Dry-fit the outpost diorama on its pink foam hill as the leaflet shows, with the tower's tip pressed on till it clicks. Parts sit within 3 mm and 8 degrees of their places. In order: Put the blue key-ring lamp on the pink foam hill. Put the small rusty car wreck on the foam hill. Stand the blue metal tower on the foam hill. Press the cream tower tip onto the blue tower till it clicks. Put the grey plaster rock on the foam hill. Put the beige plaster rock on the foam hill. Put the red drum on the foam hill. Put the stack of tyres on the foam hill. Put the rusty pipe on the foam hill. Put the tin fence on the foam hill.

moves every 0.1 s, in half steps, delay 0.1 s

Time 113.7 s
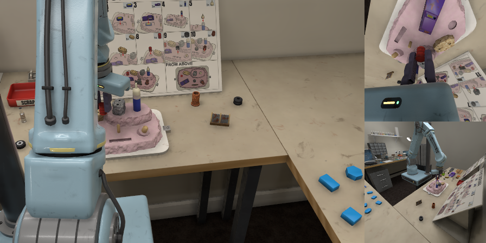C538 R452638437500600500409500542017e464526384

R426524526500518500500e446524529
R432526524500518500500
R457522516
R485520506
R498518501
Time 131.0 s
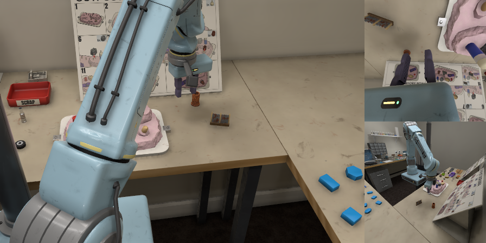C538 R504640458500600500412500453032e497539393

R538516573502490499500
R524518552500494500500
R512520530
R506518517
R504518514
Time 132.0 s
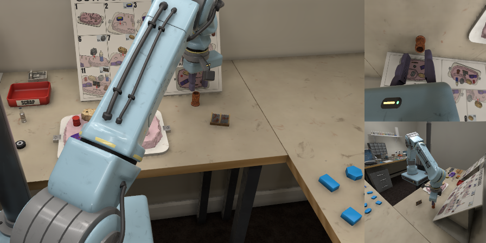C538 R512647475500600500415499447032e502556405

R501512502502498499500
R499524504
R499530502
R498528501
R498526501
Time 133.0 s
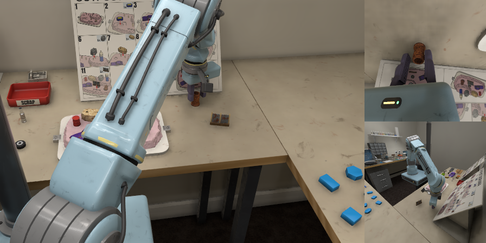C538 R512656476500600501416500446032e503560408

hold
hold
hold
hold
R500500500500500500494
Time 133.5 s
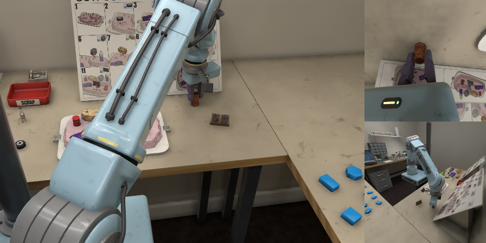C538 R512656476500600501416500446021e503560408

hold
hold
R500484500
R501468498
R501460496
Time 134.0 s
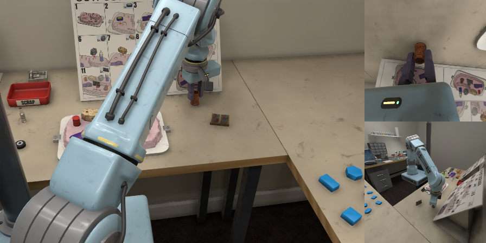C538 R512654476500600501416500446021e503560407

R498460494
R492460479502498501500
R487456464505496503500
R483456453507496504500
R483462451508496506500
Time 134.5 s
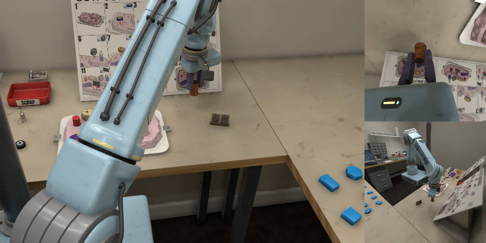C538 R510642470499600503417501445021e502550401

R476472440510494508500
R470482431513492511500
R467488428514492513500
R468488426514492513500
R466488426513492511500
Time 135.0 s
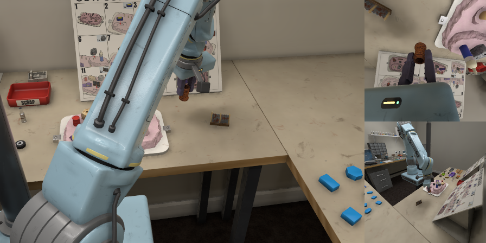C538 R503637453489598514420500440021e504536384

R464488427513492511500
R456496433514494513500
R447506439514494513500
R443512440514492513500
R447512446513492511500
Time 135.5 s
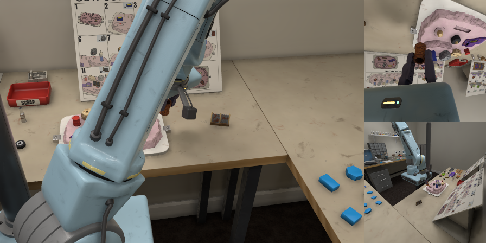C538 R490636434478594526424500435021e507527368

R462514465508496508500
R479516491
R488518501
R490514503
R494508502
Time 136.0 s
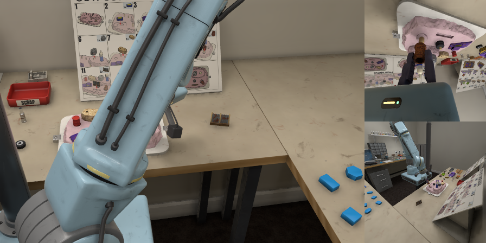C538 R483640428473591530426500433021e510528365

hold
hold
hold
R500504500
R498510501
R499512502
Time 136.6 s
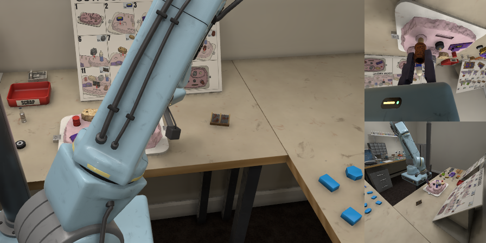C538 R482641429473591530426500433021e510528367

R499510502
R497510503
R497510505
R499508504
R499508502
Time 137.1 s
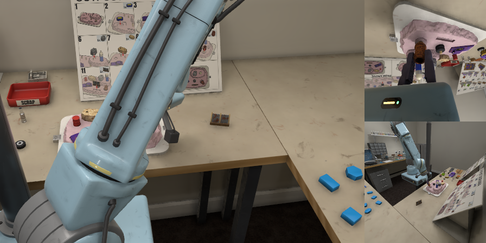C538 R481644429473591530426500433021e510530370

hold
R498502501498498501500
hold
R500500500500500500500
hold
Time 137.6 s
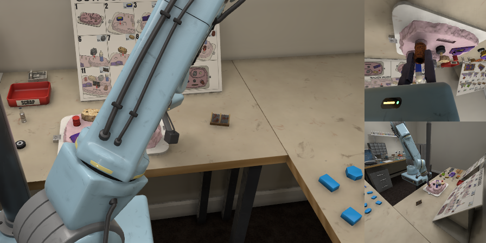C538 R481645430472592529427500432021e510531371

hold
R500504500
R499506502
R499508502
R499508502
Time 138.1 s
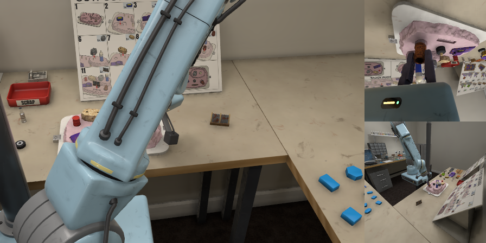C538 R481645430473591530426500432021e510531372

R499508502
R499506502
R499504502
R500502500
hold
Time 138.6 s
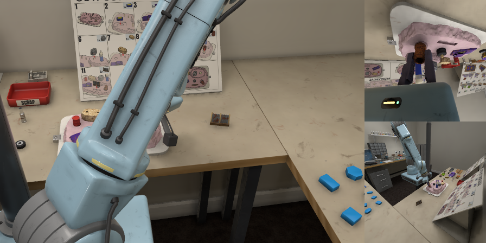C538 R481647431473592530426500432021e510532374

hold
R500500500500500500514
R500500500500500500509
hold
hold
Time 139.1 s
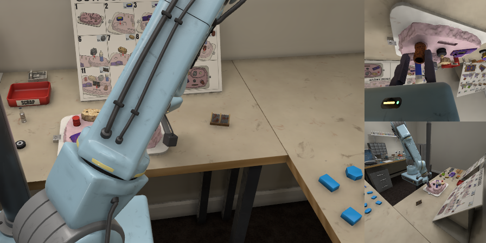C538 R481647431473591530426500432030e511532374

hold
R499494496
R500488494
R504480491
R506472490
R508470490
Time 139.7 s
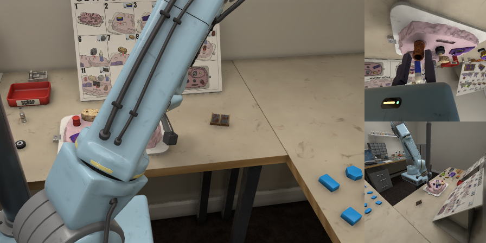C538 R481645429473592530426500432030e510530371

R508470492
R505482495
hold
hold
R516496506493514498486
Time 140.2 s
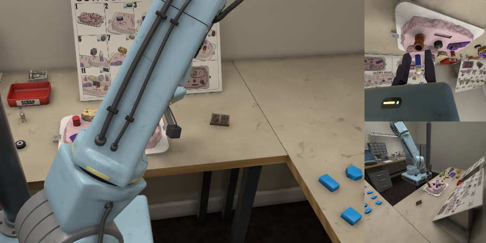C538 R482639428473592530426500432030e510527365

R528490511488528495500
R531488515488534495500
R532490512488534495500
R535490514488534493500
R530488513488534493500
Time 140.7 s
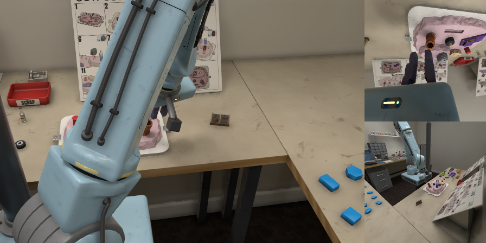C538 R489637430482595527413497451016e501524367

R530486513488534495500
R530486513488534495500
R530490513488534493500
R530492513488534493500
R526496512491532496500
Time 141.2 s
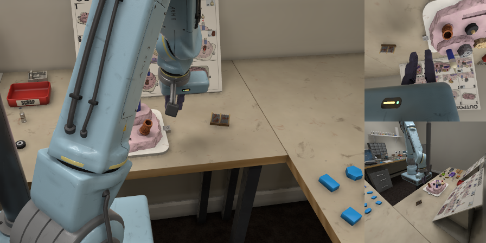C538 R497634434495598519402499482016e491522370

R524500512492534500500
R522502515494534502500
R523502517494534502500
R523502517495534503500
R523502517495534503500
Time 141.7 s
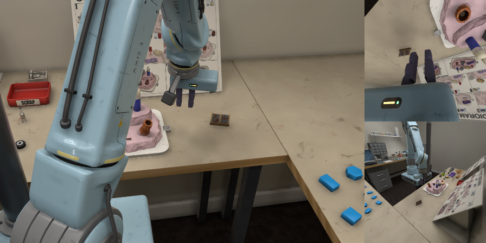C538 R504633437501599513401499514016e489524376

R524502514494534502500e492512523
R524502514494534502500
R522502515494534502500
R524502514494534502500
R524502514494534502500
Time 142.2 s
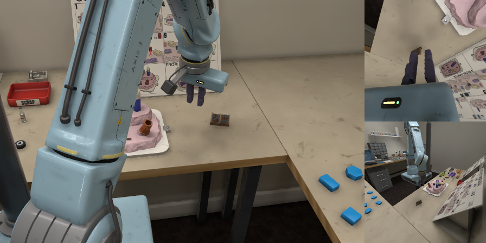C538 R511634441501600507411498545016e488528382

R524502514494534502500
R522500515496534501500
R523502517496534501500
R524502514495534503500
R522502515495534503500
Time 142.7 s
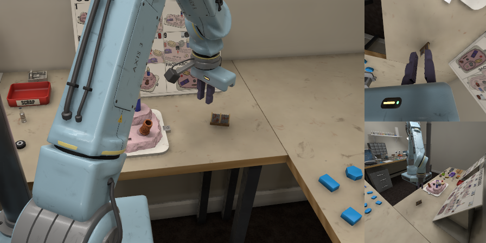C538 R517634446501600502430500571016e488532387

R520504513496534501500
R516508512498532501500
R515510511500532500500
R515510511500532500500
R513508511500532500500
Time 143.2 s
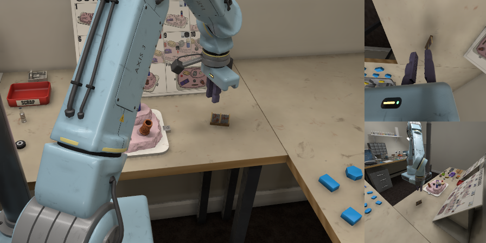C538 R522636449500600499456501590016e489536393

R513508511499532498500
R513508511499532498500
R515510511500532500500
R517508510502532499500
R517508510502530499500
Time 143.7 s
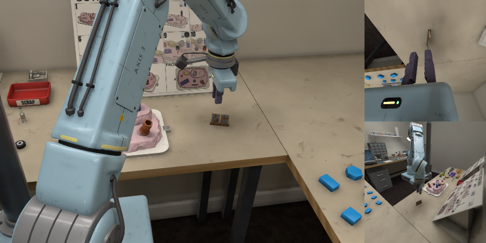C538 R526638452500600498485501599016e489540397

R513510511500530500500
R515510511500530500500
R511514510500518500500
R508518506500506500500
R507522504
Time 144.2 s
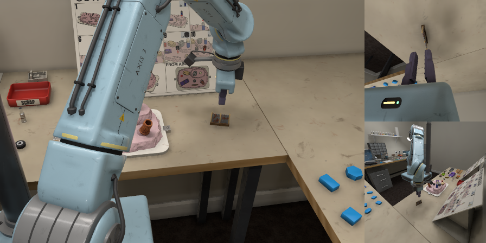C538 R530641455500600499510501599016e489544401

R507520502
R505512503
hold
hold
hold
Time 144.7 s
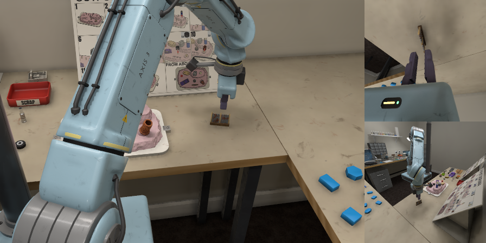C538 R531645456500600499511501599016e491547403

R497514497502502499500
R495528495
R497534495
R499532498
R499530498
